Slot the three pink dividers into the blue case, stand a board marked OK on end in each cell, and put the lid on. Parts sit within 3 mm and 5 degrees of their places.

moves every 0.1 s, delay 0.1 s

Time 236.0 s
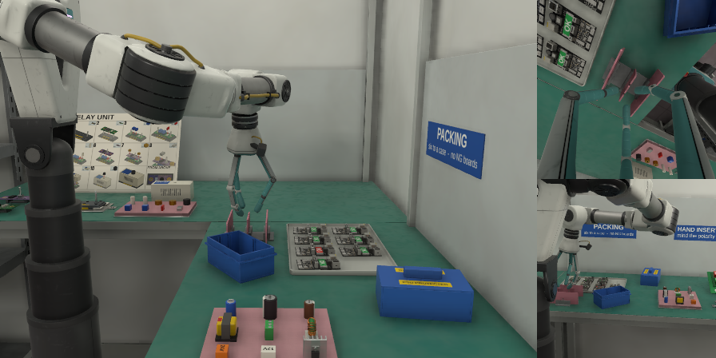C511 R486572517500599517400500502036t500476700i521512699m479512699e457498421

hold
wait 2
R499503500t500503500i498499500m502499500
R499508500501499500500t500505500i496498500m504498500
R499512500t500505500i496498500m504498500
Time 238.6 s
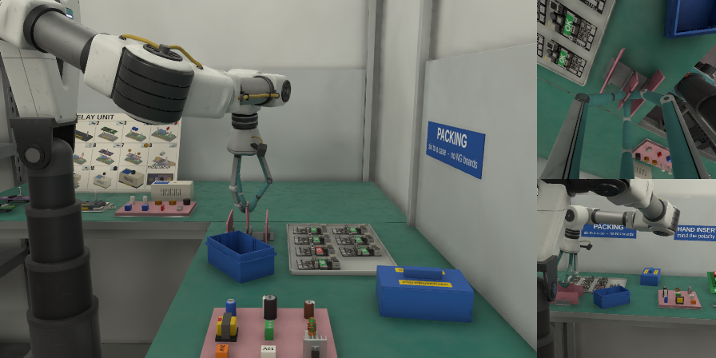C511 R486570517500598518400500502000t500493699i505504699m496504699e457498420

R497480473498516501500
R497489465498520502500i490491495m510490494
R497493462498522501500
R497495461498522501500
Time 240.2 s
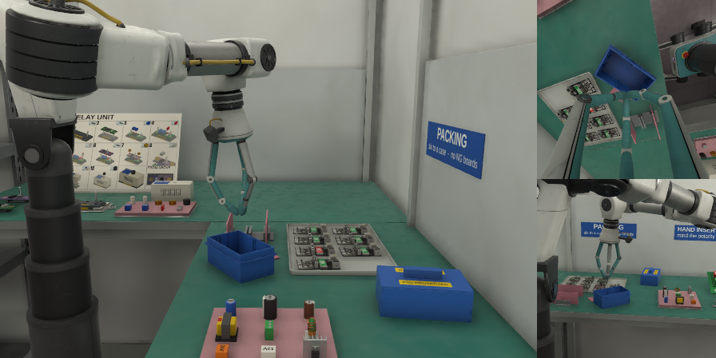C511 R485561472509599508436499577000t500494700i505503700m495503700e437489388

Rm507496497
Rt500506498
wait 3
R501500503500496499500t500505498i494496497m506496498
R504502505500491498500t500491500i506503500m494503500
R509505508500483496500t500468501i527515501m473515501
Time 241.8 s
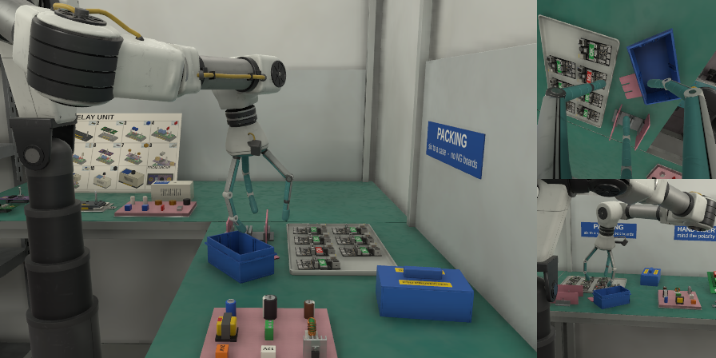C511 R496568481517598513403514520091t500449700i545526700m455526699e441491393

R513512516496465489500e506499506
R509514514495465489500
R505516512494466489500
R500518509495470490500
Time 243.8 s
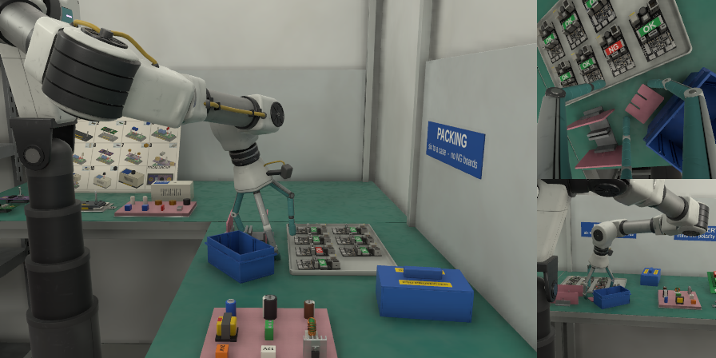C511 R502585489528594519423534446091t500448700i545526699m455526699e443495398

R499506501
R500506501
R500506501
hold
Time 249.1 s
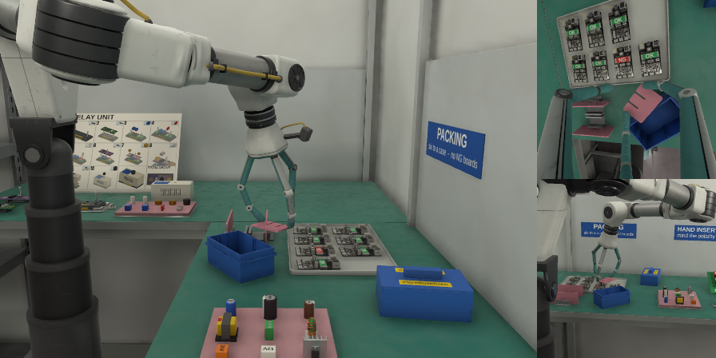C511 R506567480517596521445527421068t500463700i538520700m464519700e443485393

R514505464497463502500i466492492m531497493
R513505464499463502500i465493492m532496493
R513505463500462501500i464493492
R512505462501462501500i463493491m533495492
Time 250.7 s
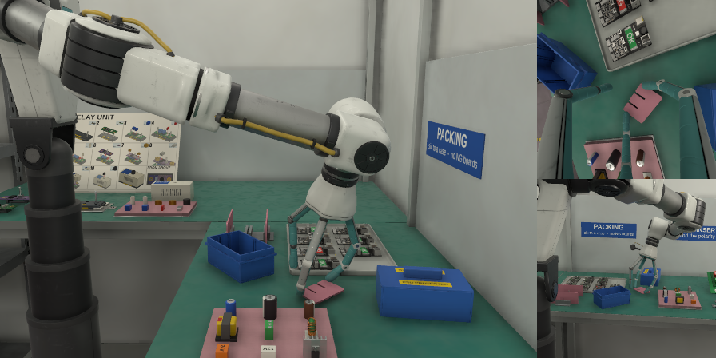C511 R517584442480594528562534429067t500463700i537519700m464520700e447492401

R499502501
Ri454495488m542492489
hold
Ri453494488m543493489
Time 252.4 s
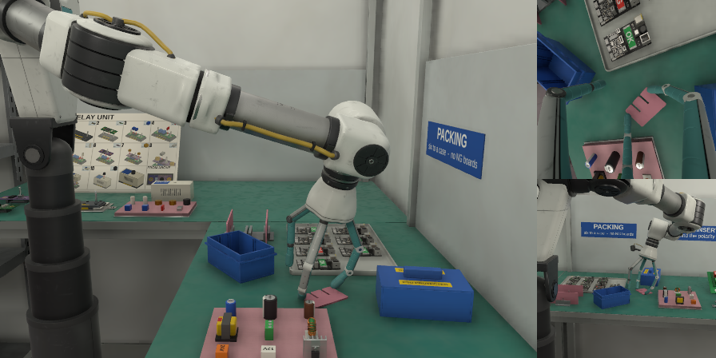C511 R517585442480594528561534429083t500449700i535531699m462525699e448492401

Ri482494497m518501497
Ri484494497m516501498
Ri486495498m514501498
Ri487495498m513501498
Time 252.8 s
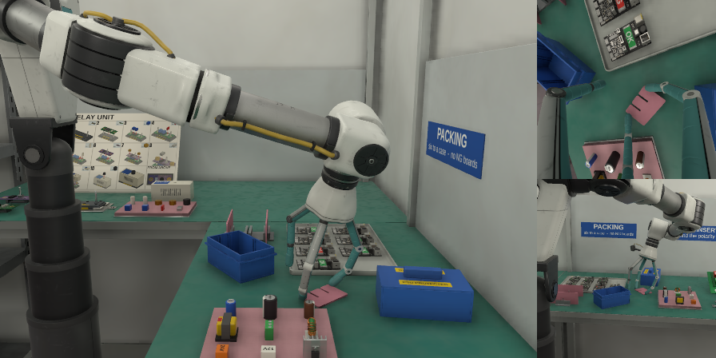C511 R517585442480594528561534429082t500449700i536526699m463526699e448492401

Ri489496499m511501499
Ri490497499m509500499
Ri492498499m508500499
Ri494499500m506500500
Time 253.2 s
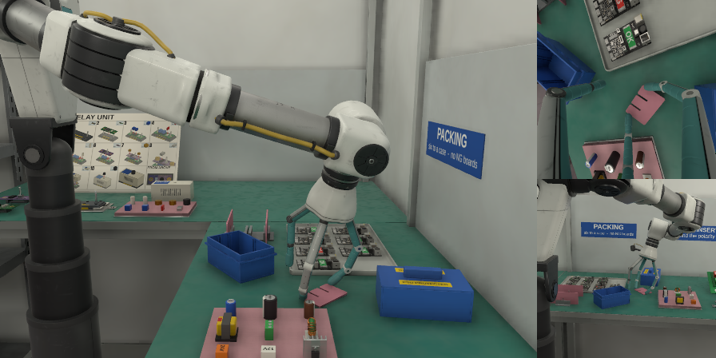C511 R517585442480594528561534429081t500449700i537523699m463526699e448492401

Ri495499500m504500500
Ri497500500m503500500
Ri498500500m501500500
Ri500501500m500500501
Ri502501501m498500501
Ri503501501m497500501
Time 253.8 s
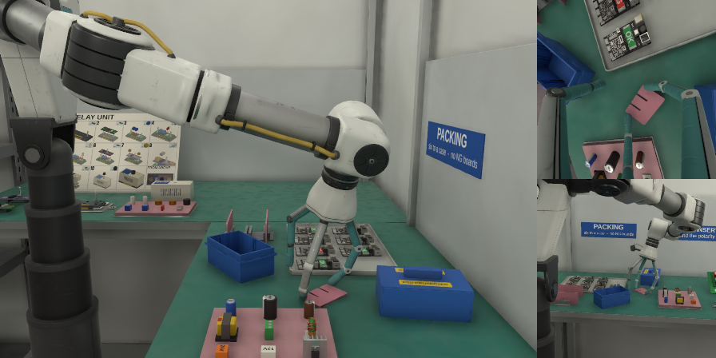C511 R517585442480594528561534429081t500449700i537524699m463526699e448492401

Ri506502500m495500500
Ri506501500m495501500
Rm495501500
Rm495501500
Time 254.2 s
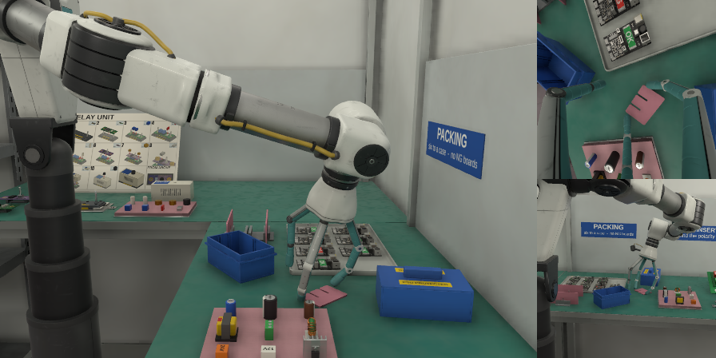C511 R517585442480594528562534429086t500449700i541525700m460525699e448492401

Rm495501500
hold
R499498501m497501501
R499495501
R499491501m497501500
R499485502498504500500m499500500
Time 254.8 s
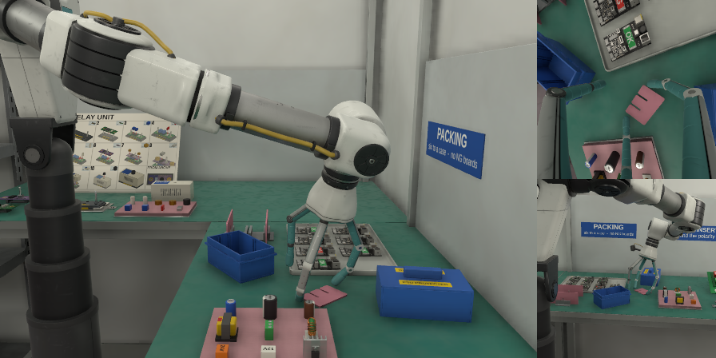C511 R517585442480594528562534429091t500449700i544525700m454526700e448492401

R499481504495509500500m501500500
R500484506491517501500
R500490507488525501500m502500500
R502496508487531500500
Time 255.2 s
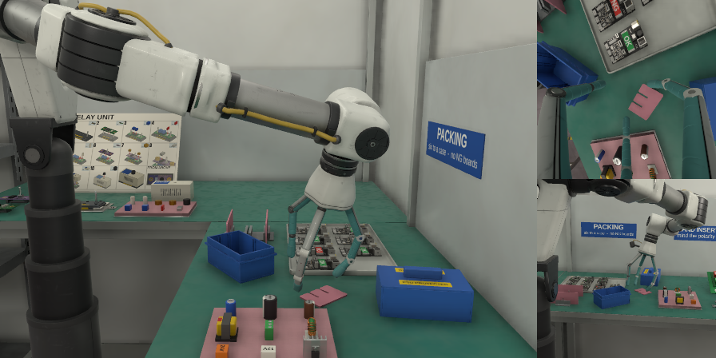C511 R517580442482595525555531422091t500449700i544525700m454527700e447489399

R502498508486534499500
R502500508486535498500
R502500507487535497500
R503500506488536496500
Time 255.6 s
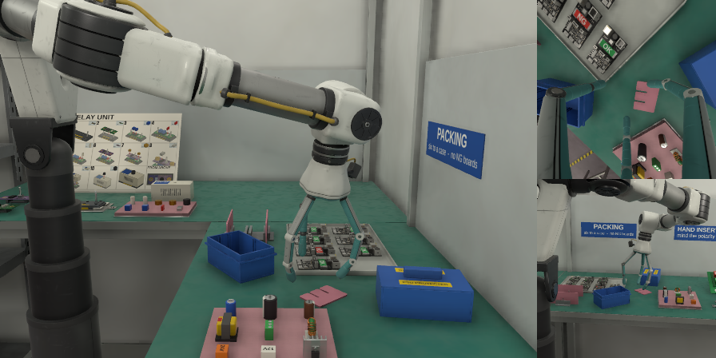C511 R519580444490598514522516404091t500449700i544525700m455527700e447486398

R503500505488536495500
R503500504489536494500e504493502
R503499504490536493500
R503499503491536491500
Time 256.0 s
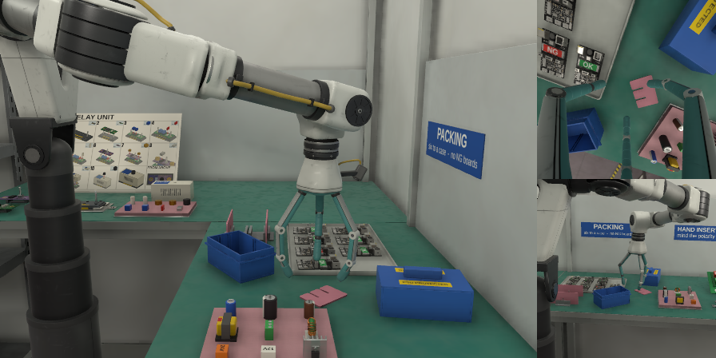C511 R521580445499600502480502402091t500449700i544525700m455527700e448485398

R502499502492536490500
R502499501492536489500
R501498501493536489500
R501498501494536488500
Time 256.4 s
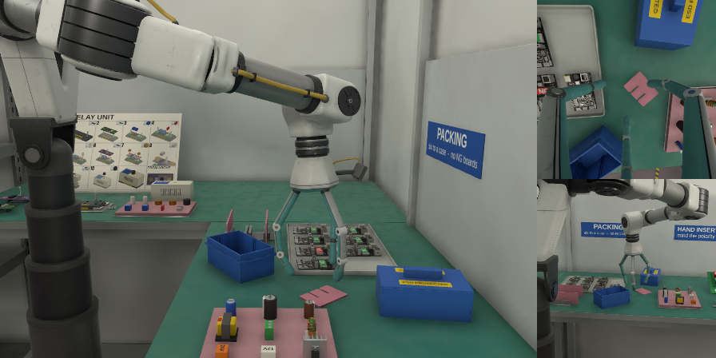C511 R523580444509599491442498419091t500449700i544525700m455527700e449483398

R500497500495535487500
R500497499496535485500
R499497499496534484500
R498497499497534483500
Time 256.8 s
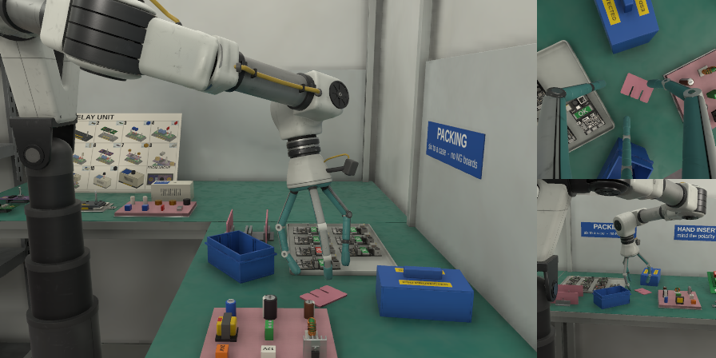C511 R524580443517596479414504449091t500449700i544525700m455527700e450483400

R497496499498534482500
R496496498499533481500
R495496498499533480500
R495496499500532479500
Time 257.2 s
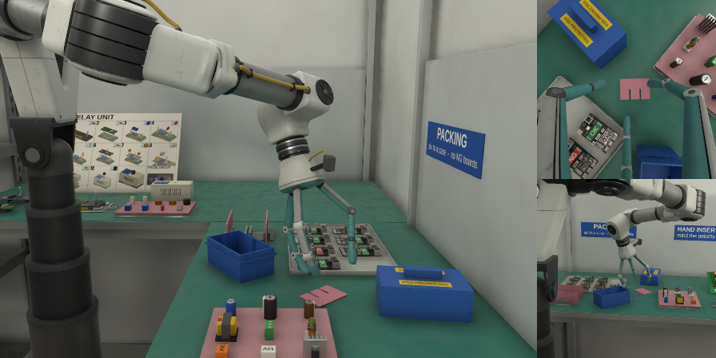C511 R524579442526591468404523486091t500449700i544525700m455527700e450485400

R494496499500532479500
R493496500501531478500
R492497500502530477500
R492498499503529475500e498512503
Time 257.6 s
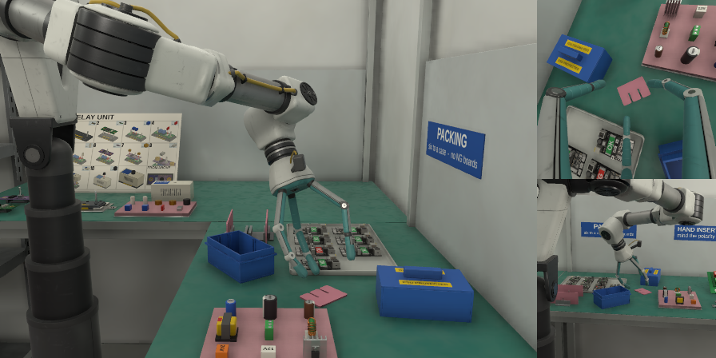C511 R523577440534584457414546521091t500449700i544525700m455527700e450488402

R492499499503527475500
R493501499503524477500e500510505
R494503500503520480500e503505506
R495505501502513486500e504501506
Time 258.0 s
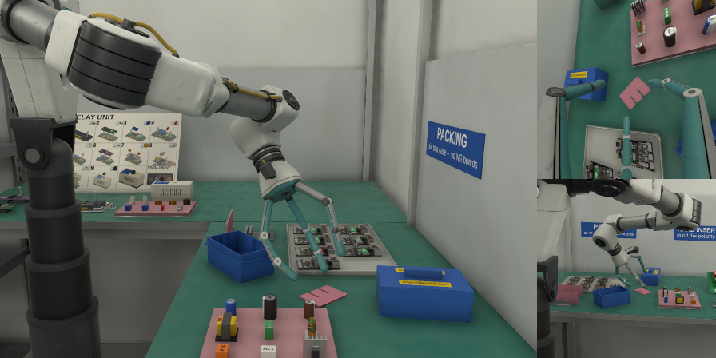C511 R521577439541575448441565547091t500449700i544525700m455527700e449493403

R497504501501507492500
R498503501
hold
R499500500500501500500
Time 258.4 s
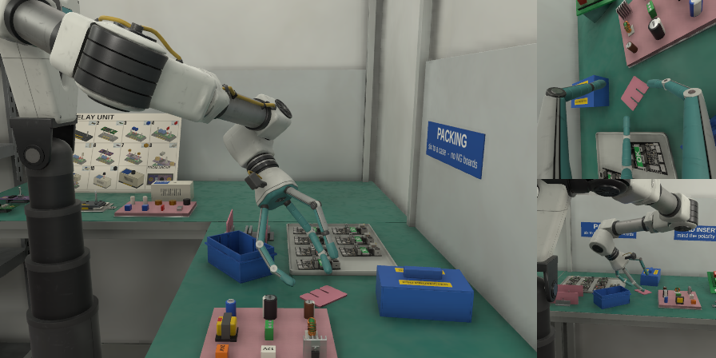C511 R520578439544570444456571555091t500449700i544525700m455527700e450493405

hold
hold
R501503497500498500500
R504507494501496500500
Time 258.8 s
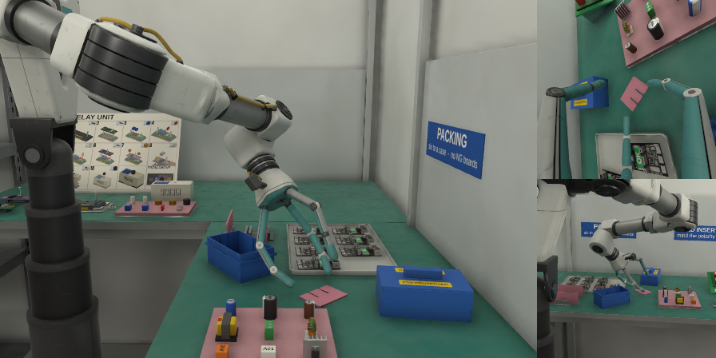C511 R520578438544571444456571556091t500449700i544525700m455527700e450493405

R505511492
R504511493
R503509496
R502507498
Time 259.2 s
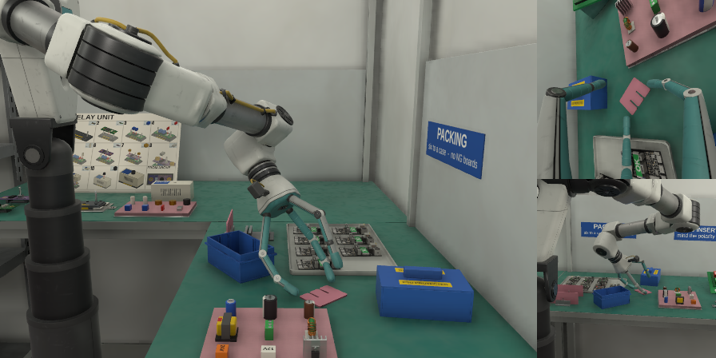C511 R522582436545571446455570555091t500449700i544525700m455527700e449494404

R501505500
R500506500i500501500
hold
Ri500504500m499503500
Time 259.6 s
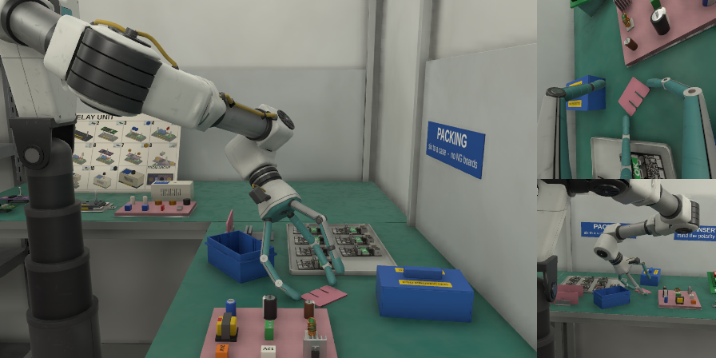C511 R522583436545571446455570555089t500449700i545524699m456524699e449495404

Rm498504500
Ri499506501m498505501
Ri499507501
Rt500503500i496503501m503502501
Rt500508500i491499501m508498501
Rt500512500i488497501m511496501
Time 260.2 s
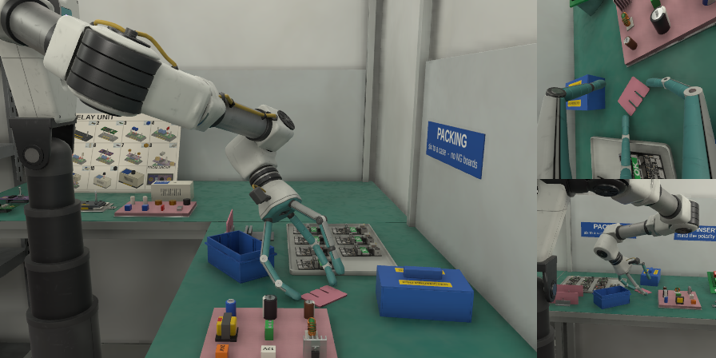C511 R523584436545571447454570555088t500449700i546522699m456523699e449495404

R500504499t500505499i488497500m510497500
Rt500505499m507499499
Rt500507499i491499499m509498499
hold
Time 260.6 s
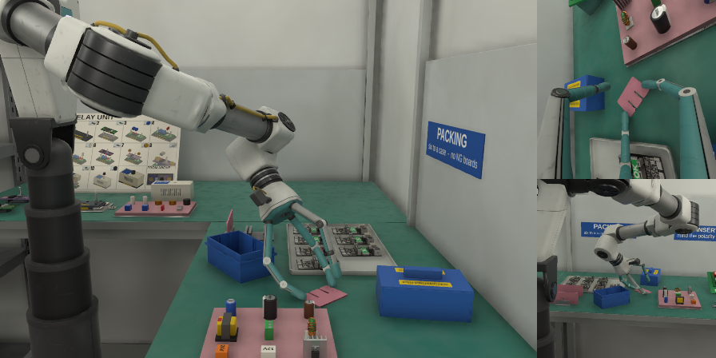C511 R523584436545571446454570555069t500459699i537517699m464517699e449495404

R499501500t500503500m509499499
hold
Rt500497501i494503500m504503500
Ri493503501m505503501
Ri492504500m506504500
Ri491504500
Ri490504500m507504500
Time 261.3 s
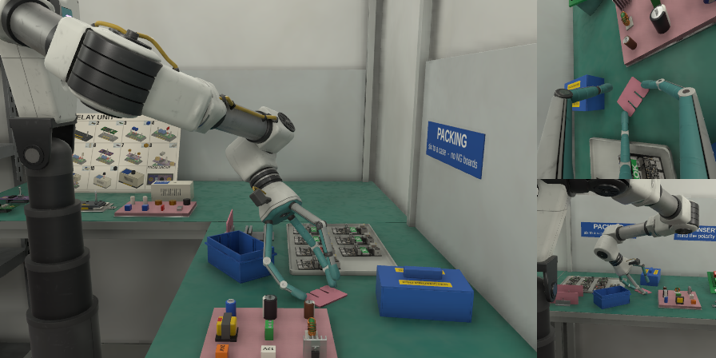C511 R523584436545571446454570555066t500463700i537517700m464518700e449495404

Ri489504500m508504500
Ri489504500m509504500
Ri488505500m510504500
R499501500i487505499m511504499
R499499500i486505499
R499496500i485505499m512504499
R499491501i485504498m513504499
R499486502i484503498m515502498
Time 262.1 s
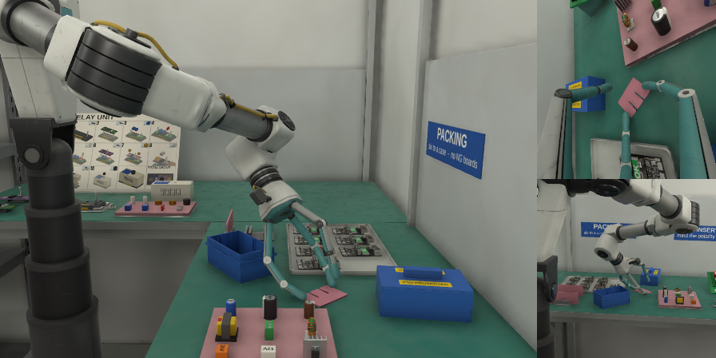C511 R523584435545571446454570555068t500463700i536521700m463521700e449495404

R499482502m516500498
R499483501i484497497m517497497
R499487501i483496497m518496497
R499492501i483495497m519495497
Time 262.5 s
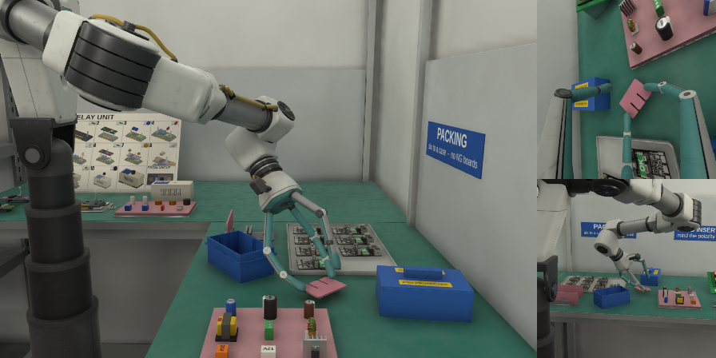C511 R523579436545571446455570555070t500463700i536524700m463523700e449493403

Ri482494497m520495497
Ri481494496m521494496
Ri480494496m521493496
Ri479494496m522493496
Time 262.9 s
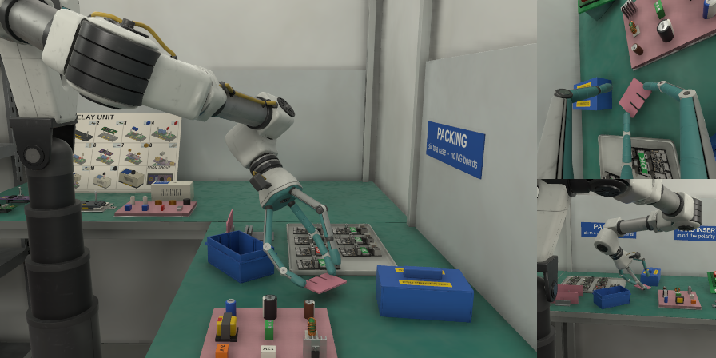C511 R523578436545571446454570555069t500463700i536522700m463522700e449492402

Ri479494495m523494495
Ri478494495m524494495
Ri477494495m524494495
Ri476495495m525494495
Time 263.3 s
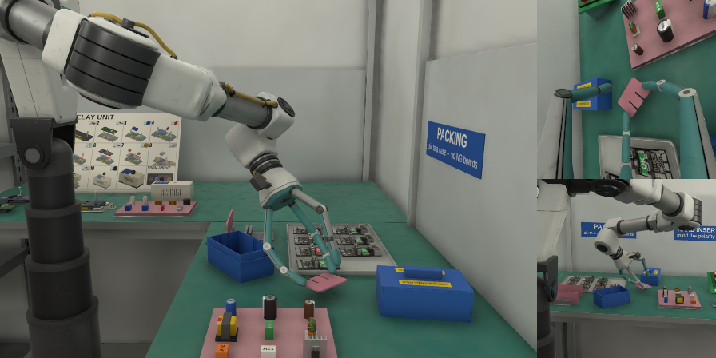C511 R523578436545571446454570555067t500463700i537519700m463520700e449492402

Ri475495495
Rm526494494
Ri474495495m527494494
Ri473495495m528494494
Ri472495495m529495494
Ri471495494
Ri470495494m530494494
Rm531494493
Rt500502501i481497497m519497497
Rt500509499
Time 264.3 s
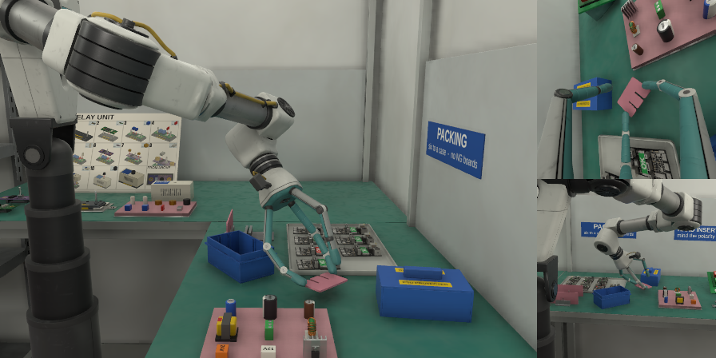C511 R523578436545571446454570555067t500463700i537519700m464519700e449492402

hold
Rt500509498
Rt500508498
Rt500508498i489498499m511498499
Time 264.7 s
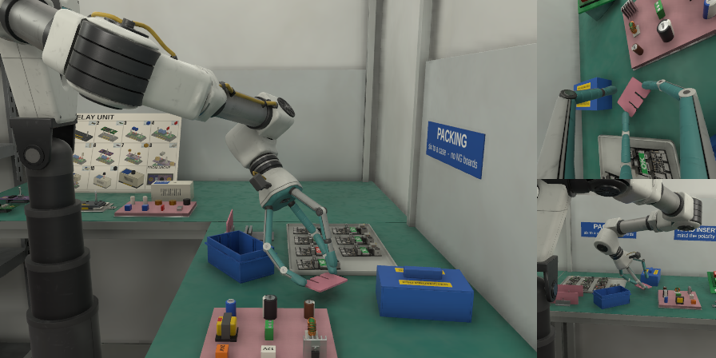C511 R523578436545571446454570555059t500474698i537519700m464519700e449492402

Rt500508498
Rt500508498
hold
hold
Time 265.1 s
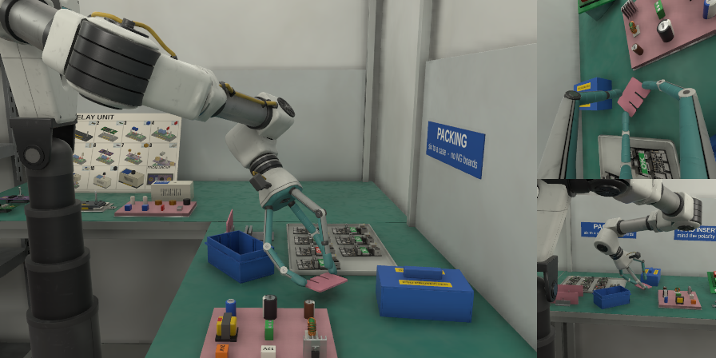C511 R523578436545571446454570555052t500485695i537519700m464519700e449492402

Rt500502501i492499499m508499499
Rt500505499
Rt500508497
Rt500508497
Rt500508497
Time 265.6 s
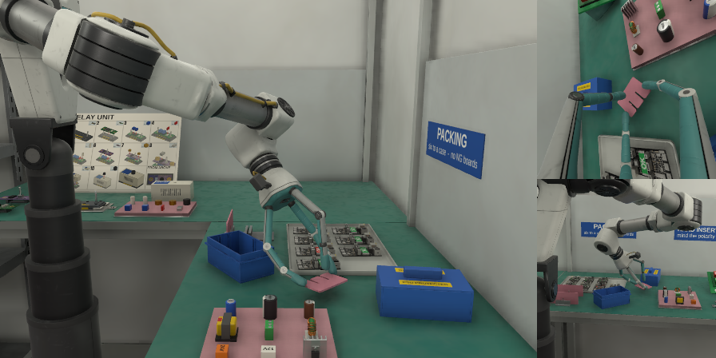C511 R523578436545571446454570555048t500492694i537519700m464519700e449492402

Rt500508496
Rt500508496
Rt500508496
hold
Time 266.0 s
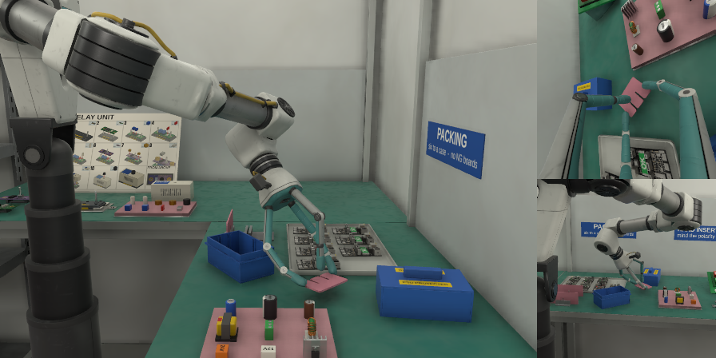C511 R523578436545571446454570555045t500504688i537519700m464519700e449492402

hold
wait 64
R498495502498498501500
R497490504497495503500
R495485508493490508500
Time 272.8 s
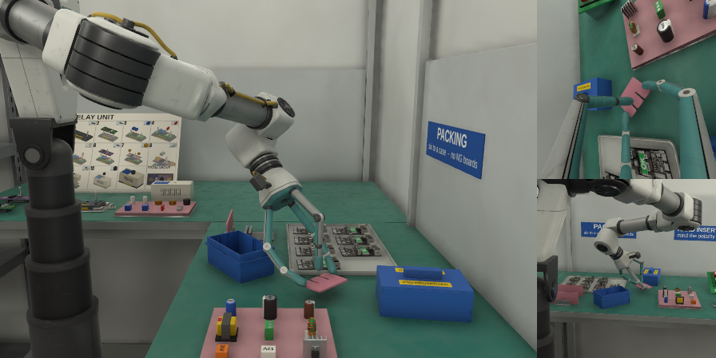C511 R523577436545571446454570554048t500508687i537519700m464519700e449492402

R492482512489484512500
R490483517486479516500
R488484519484476518500
R487485521483475520500
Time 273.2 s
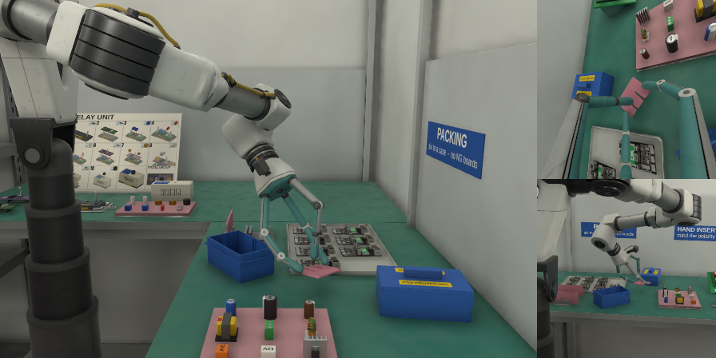C511 R521572439546571446438569538048t500508687i537519700m464519700e451488403

R487485521482474520500e515481513
R486486521482474521500
R486486521482474521500
R484487520482475521500e515477515
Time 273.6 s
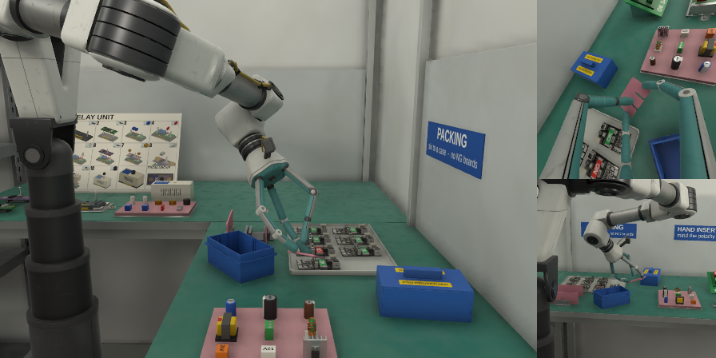C511 R517568446546570446417556502048t500508687i537519700m464519700e456482407

R484487521482475520500e517473519
R483488520482475520500e516473519
R482488520482475521500e514478520
R481489519482475521500
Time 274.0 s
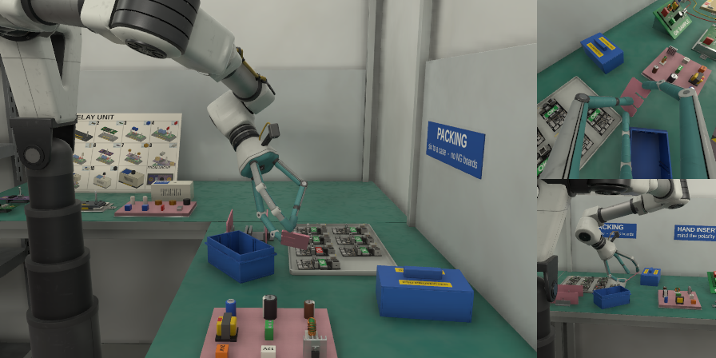C511 R512564452546569444411532466048t500508687i537519700m464519700e461474414

R481488518483475521500
R481489518483475521500
R480489518483475521500
R479489518482475521500
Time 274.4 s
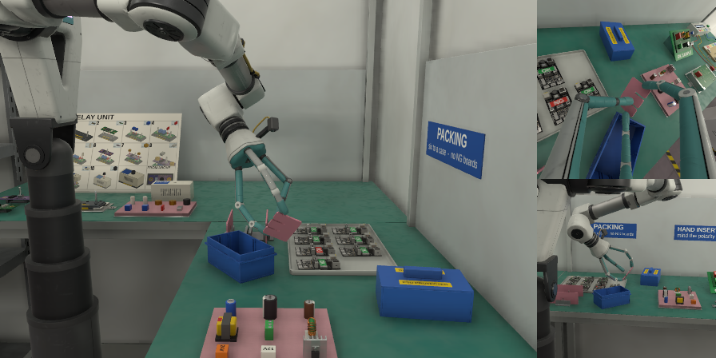C511 R505560458546569444422501437048t500508687i537519700m464519700e465468421

R478489517482475521500
R478489516482475521500
R477490515482475521500
R477494515482475521500
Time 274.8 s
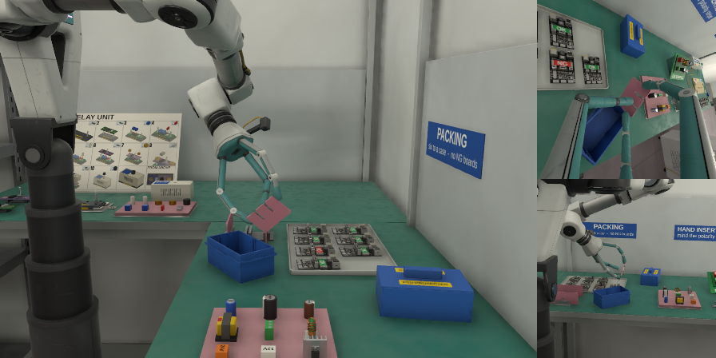C511 R498557464546568443448469421048t500508687i537519700m464519700e468463428

R477500514482475522500
R477508513482475522500
R477514512483476522500
R477517512483476521500
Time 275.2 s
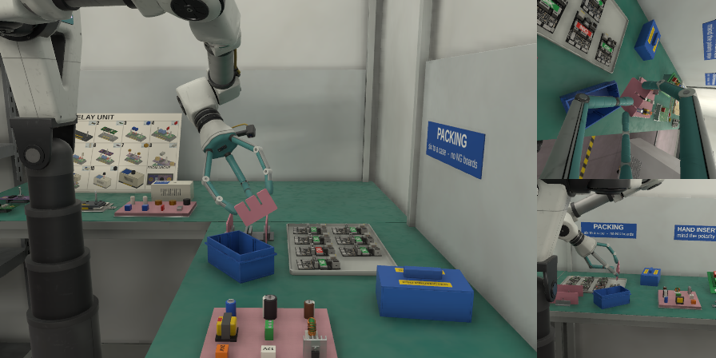C511 R491556468546568442484443420048t500508687i537519700m464519700e471460436

R477517511483476521500
R480517509484478519500
R483516507487482516500
R489513505492488511500
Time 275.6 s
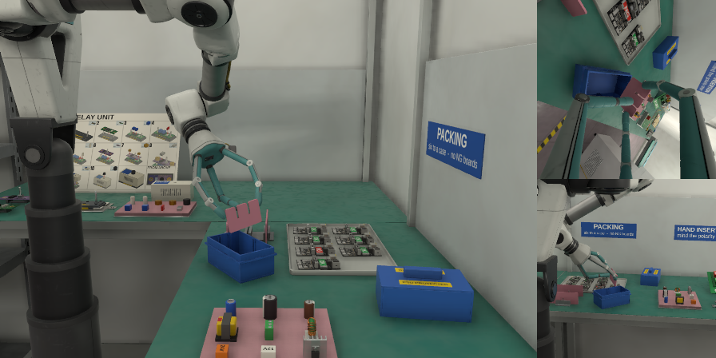C511 R483562471546567442521428434048t500508687i537519700m464519700e473461446

R493509503496493506500
hold
R498502501
hold
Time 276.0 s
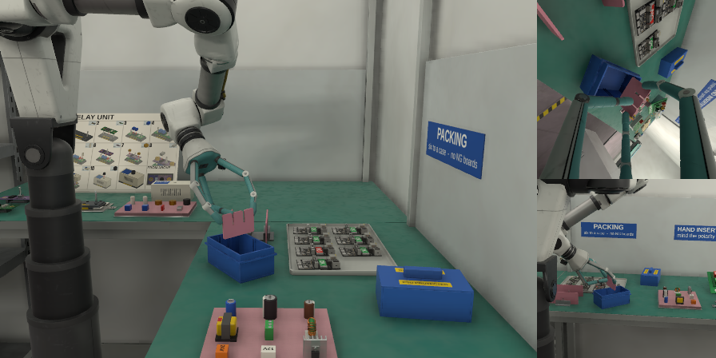C511 R481567472546567442535426443048t500508687i537519700m464519700e473463449

hold
hold
hold
R500501501498500499500
R501503500497499498500
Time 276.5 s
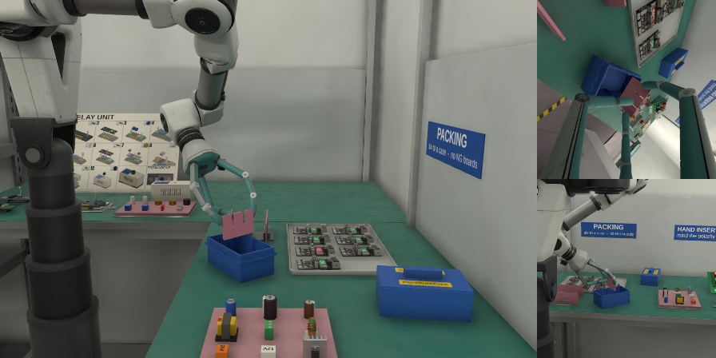C511 R481567473546567442535426443048t500508687i537519700m464519700e473464449

R500506500
R500506500499500498500
R499506500
R499506500
